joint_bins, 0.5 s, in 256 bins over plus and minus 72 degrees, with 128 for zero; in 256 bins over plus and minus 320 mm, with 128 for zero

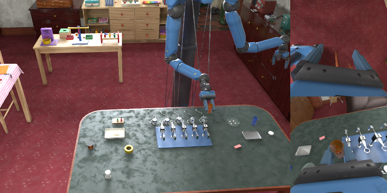R joints -23 -8 99 -43 -46 -127, 546 -140 163, 83 -19 -52, -22 -98 0, 33. L joints 72 19 88 1 -100 -140, 236 689 188, 5 12 -99, 93 36 9, 94. Torso joints 775. Base. Camera 1718 -1010 1257, -77 27 -58, 33 94 1

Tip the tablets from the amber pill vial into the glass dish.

123 131 126 131 126 136 64 128 128 127 128 128 128 255 128 128 128 128
